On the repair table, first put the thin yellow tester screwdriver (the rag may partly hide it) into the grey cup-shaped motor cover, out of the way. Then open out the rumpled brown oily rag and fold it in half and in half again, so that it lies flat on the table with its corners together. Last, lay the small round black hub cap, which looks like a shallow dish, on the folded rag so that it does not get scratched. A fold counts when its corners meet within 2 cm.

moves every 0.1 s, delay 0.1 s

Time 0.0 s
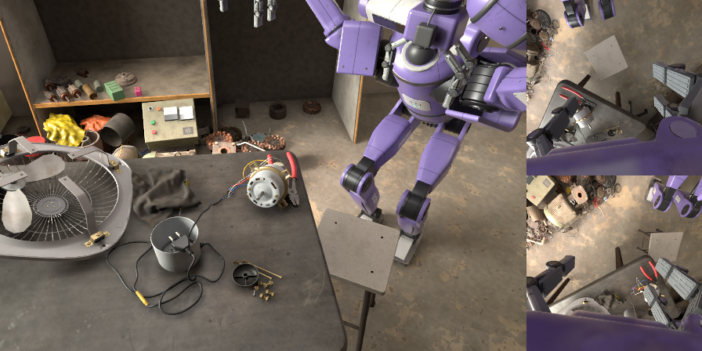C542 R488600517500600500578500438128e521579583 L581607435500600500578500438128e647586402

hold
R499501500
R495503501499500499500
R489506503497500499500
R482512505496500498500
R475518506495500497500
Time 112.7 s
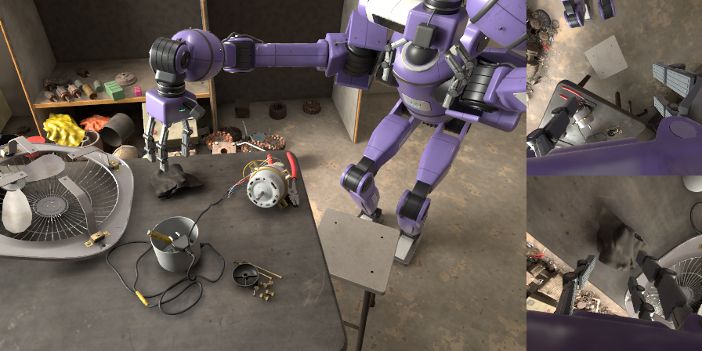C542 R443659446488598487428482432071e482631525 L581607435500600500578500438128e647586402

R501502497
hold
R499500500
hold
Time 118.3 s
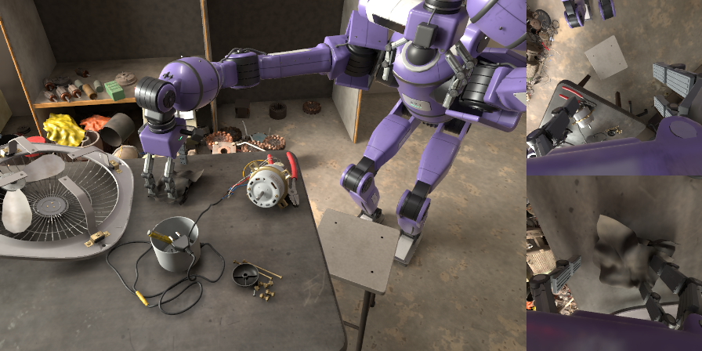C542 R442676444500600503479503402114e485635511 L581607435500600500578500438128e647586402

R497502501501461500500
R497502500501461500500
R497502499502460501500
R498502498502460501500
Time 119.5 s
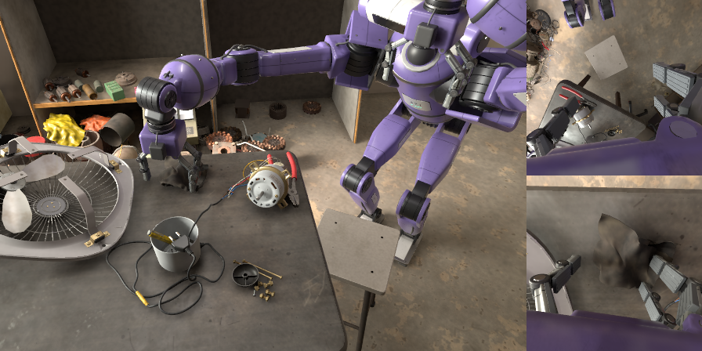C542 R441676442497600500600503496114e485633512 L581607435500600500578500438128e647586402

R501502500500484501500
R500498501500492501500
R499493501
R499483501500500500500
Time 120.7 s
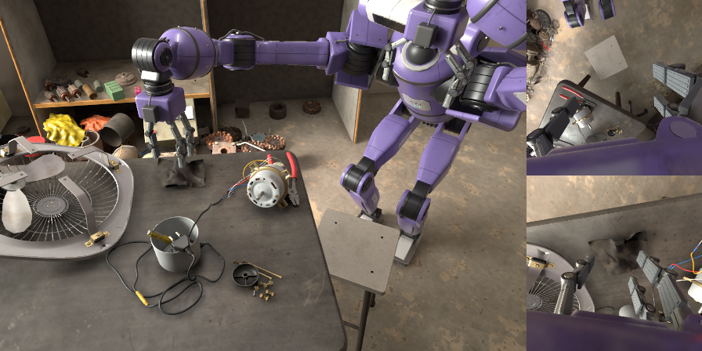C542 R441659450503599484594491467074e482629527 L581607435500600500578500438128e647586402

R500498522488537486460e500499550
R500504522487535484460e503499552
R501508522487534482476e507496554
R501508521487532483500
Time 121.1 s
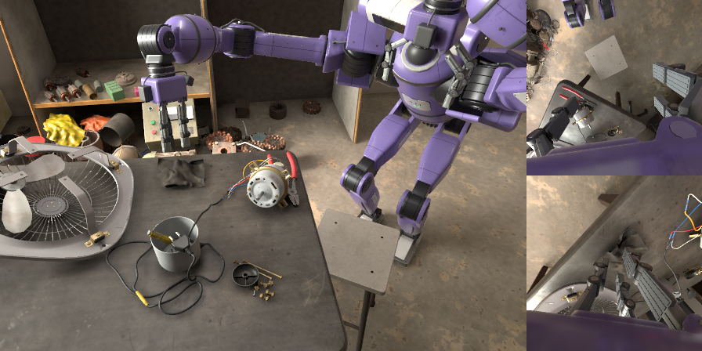C542 R441658460507593463559467426012e482629548 L581607435500600500578500438128e647586402

R500508519488528485500
R500506513491521489500
R500504508494513492500
R500502504497506496500
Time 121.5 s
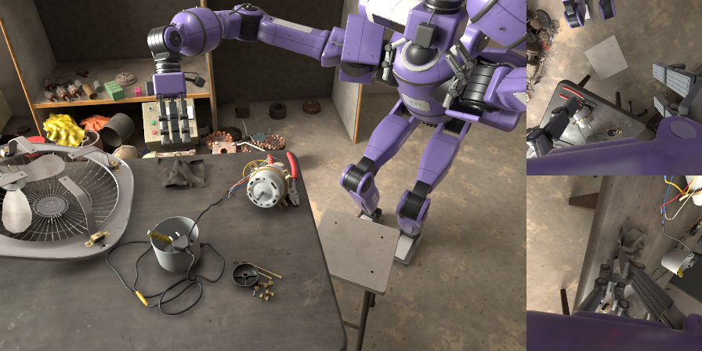C542 R442661468507583445516445418005e487623568 L581607436500600500578500438128e647586402

hold
hold
hold
R499501500
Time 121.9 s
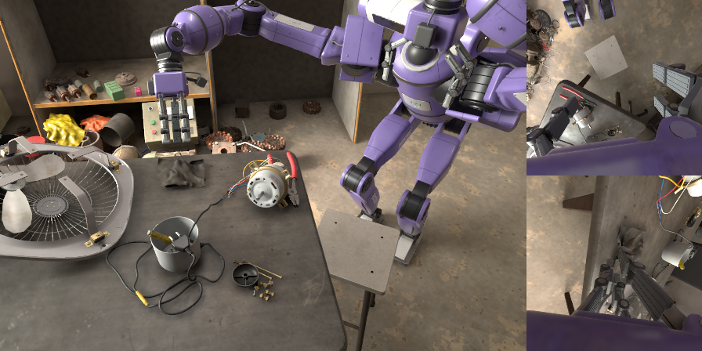C542 R442662469507582443510442419005e489621571 L581607435500600500578500438128e647586402

hold
R501501499
R504502498499499500500
R509504497498498499500
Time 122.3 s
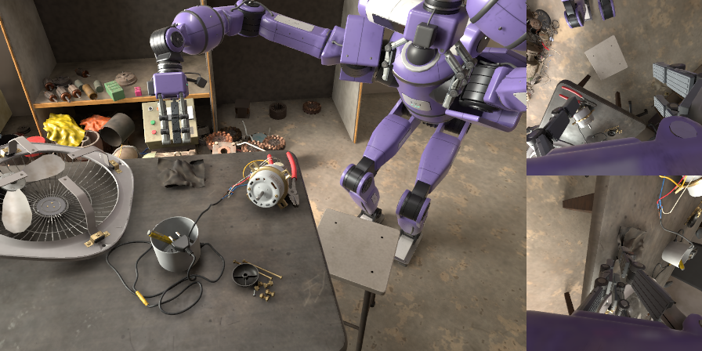C542 R442662468507582443510442419005e489621570 L581607435500600500578500438128e647586402

R514506496497497499500
R517507494497496500500
R519508493496496500500
R518510491496497499500
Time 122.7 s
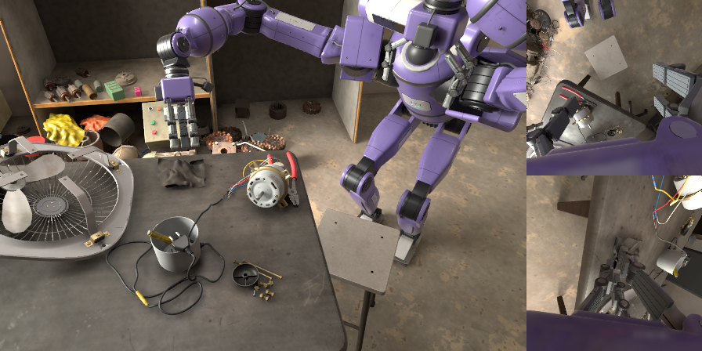C542 R447664467509579440513439422005e490620572 L581607435500600500578500438128e647586402

R514511490497497499500
R508510490
R505511491
R502510492
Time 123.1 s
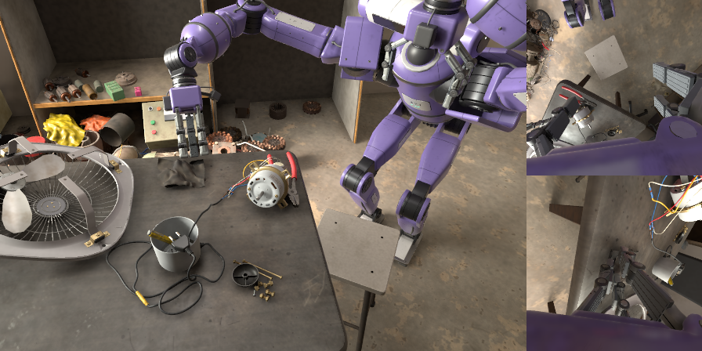C542 R454669462513577437515436425005e490620573 L581607435500600500578500438128e647586402

R501509494
R500506496
R500504497
R500503498
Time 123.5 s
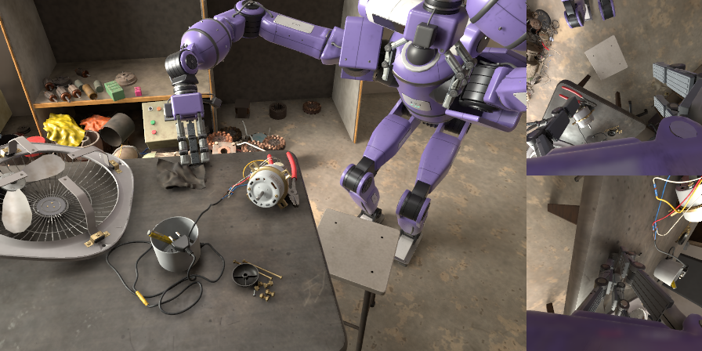C542 R454673460513577437515436425005e489623571 L581607435500600500578500438128e647586402

hold
hold
R500501500502501500500
R500501499504502500500
R501501498508504501500
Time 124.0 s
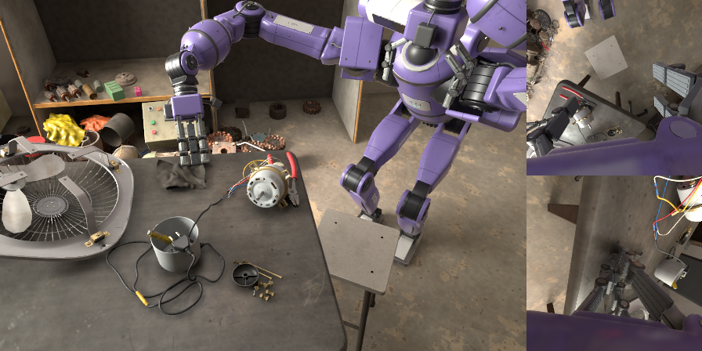C542 R454673459512577438515437424005e489623571 L581607435500600500578500438128e647586402

R501501498512506501500
R501501497513509501500
R500501497514511502500
R500501498512513501500
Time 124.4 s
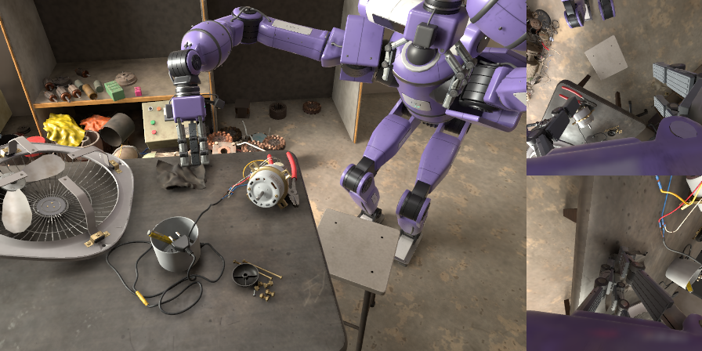C542 R454673459506586449508449414005e486626566 L581607435500600500578500438128e647586402

R500501498509515500500
R500501499506517500500
R500502499504518499500
R499502499504519499500
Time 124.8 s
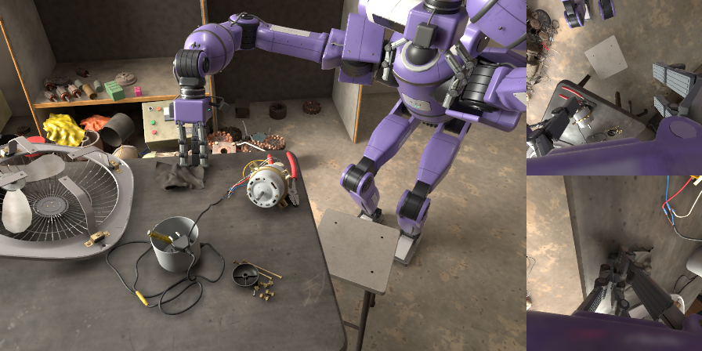C542 R454673458496592462489462408005e484629560 L581607435500600500578500438128e647586402

R499502499504519499500
R500502498503517499500
R500502499502514499500
R500502499502510500500e499499495
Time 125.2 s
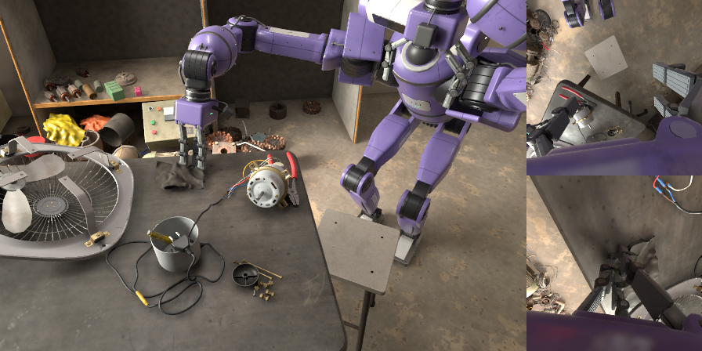C542 R454673458488594469463467413005e483630557 L581607435500600500578500438128e647586402

R500502499502507500500
hold
hold
R500498500
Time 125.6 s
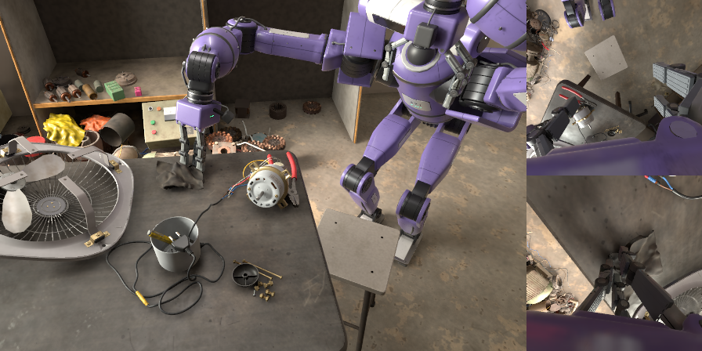C542 R454673457484595473453469417005e483629555 L581607435500600500578500438128e647586402

R500494500
R500488499500501499500
R499483497501504499497
R498484492503509497500
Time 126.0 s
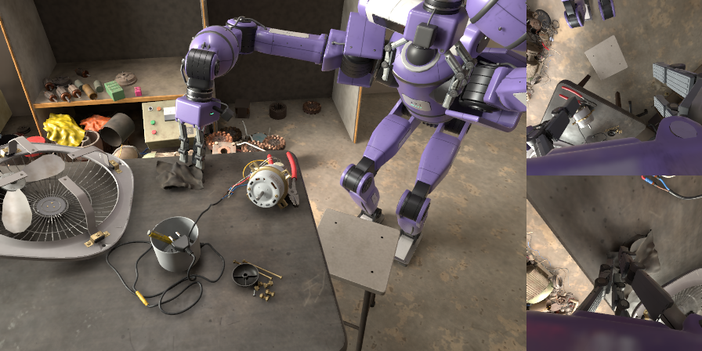C542 R454671457485595474453470417005e483629554 L581607435500600500578500438128e647586402

R497488488505514494500
R495494483508521492500
R495498480509525492500
R496501480509524492507
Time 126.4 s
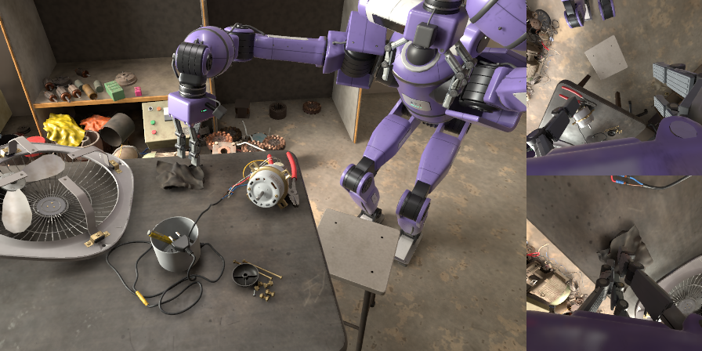C542 R453665453489598483434480428000e481631540 L581607435500600500578500438128e647586402

R496504483508521493500
R496510487506515495500
R497514491504510497500e504501483
R498516495502506498500
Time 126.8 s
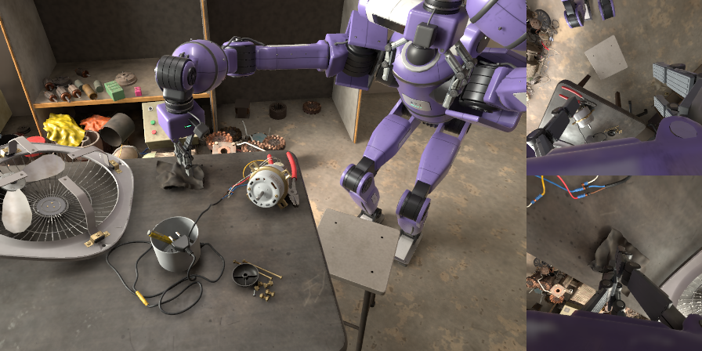C542 R451667445497600498414496450000e483632521 L581607435500600500578500438128e646586402

R499515497
R500513498500501499500
R499508499500500499500
R499503501500497500500
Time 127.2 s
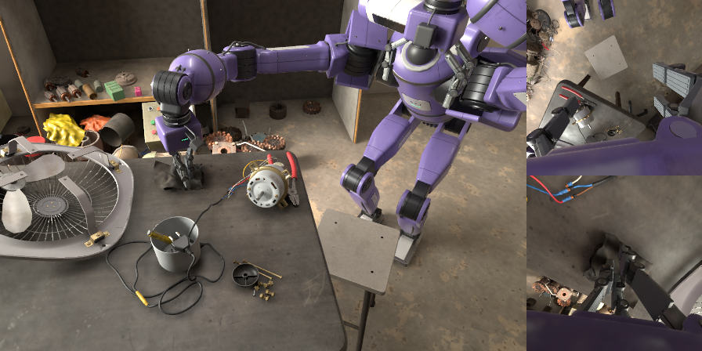C542 R450673443500600500411500455004e484634518 L581607435500600500578500438128e647586402

R499502504500492500500
R498502508500486500500
R498502512500480500500
R497502515500475500500
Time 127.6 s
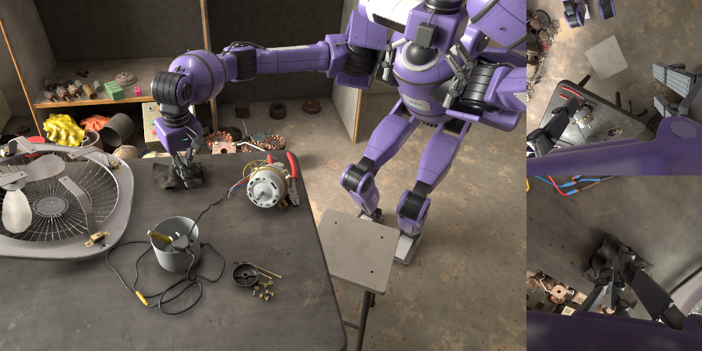C542 R450674445500600500416500445004e483634519 L581607435500600500578500438128e647586402

R496502516501472500500
R496502517501470500500
R495502517501470500500
R494502517500470500500e498496516
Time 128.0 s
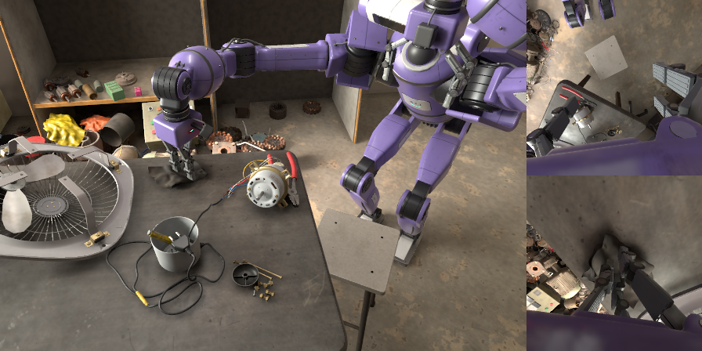C542 R449674451500600500444499417004e482634525 L581607435500600500578500438128e647586402

R494502517500470500500
R493502517501470500500
R493502516501470500500
R492502515501470500500
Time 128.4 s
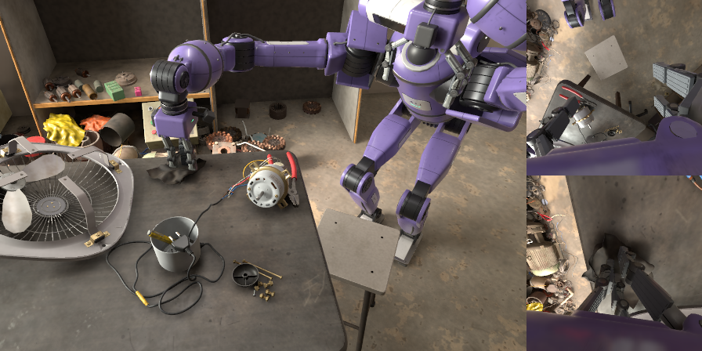C542 R447674457500600499486499401004e482633532 L581607435500600500578500438128e647586402

R492502515501471500500
R493502514501473500500
R493502512500477500500
R494502509500483500500
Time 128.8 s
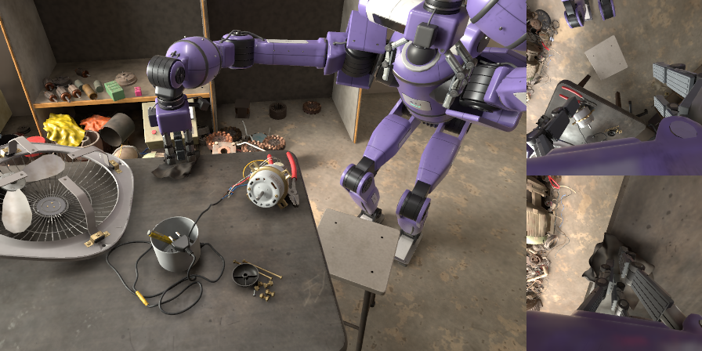C542 R444674463500600500528500404004e481633536 L581607435500600500578500438128e647586402

R496502506501489500500
hold
R499502502501498500500
hold
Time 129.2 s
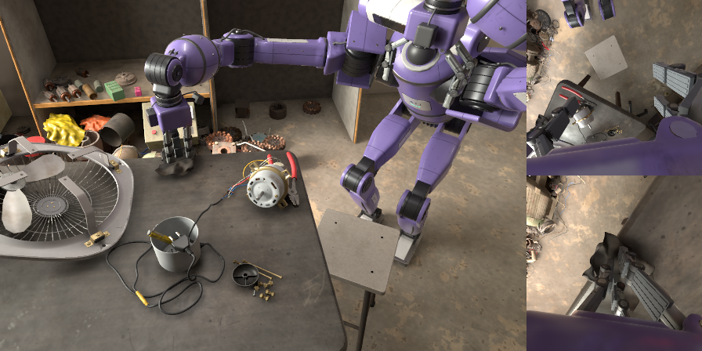C542 R442674465500600499544499410004e481632537 L581607435500600500578500438128e647586402

hold
R499502504
R498501506500500500508
R498500506
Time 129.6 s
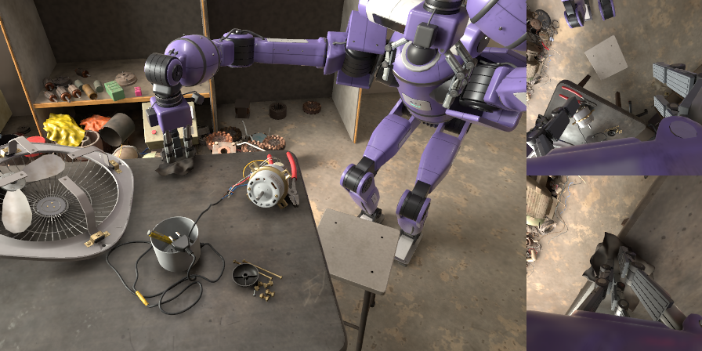C542 R442674466500600500545500411004e481632538 L581607435500600500578500438128e647586402

R499497503
R500492501
R500487500499501500520e501492502
R500483504495502499500
